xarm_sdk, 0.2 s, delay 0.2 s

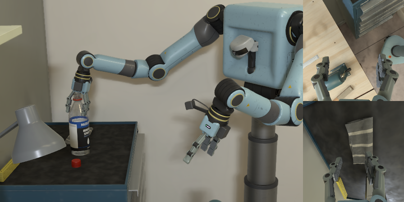R 587 -523 109, 22 -9 -97, -64 74 -21, 57. L 607 253 153, 21 -37 -90, -94 -32 -8, 104. Camera 1569 1301 732, -58 -77 -27, -79 61 -2
right.set_servo_cartesian([586.6, -522.8, 109.1, -167.6, 6.1, -138.0])
right.set_gripper_position(465)
left.set_servo_cartesian([607.5, 253.3, 153.5, -174.6, -24.7, -73.7])
left.set_gripper_position(850)

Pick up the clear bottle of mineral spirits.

right.set_servo_cartesian([593.0, -452.1, 175.0, -167.4, 15.9, -152.0])
right.set_gripper_position(496)
left.set_servo_cartesian([607.5, 253.5, 153.5, -174.6, -24.8, -73.7])
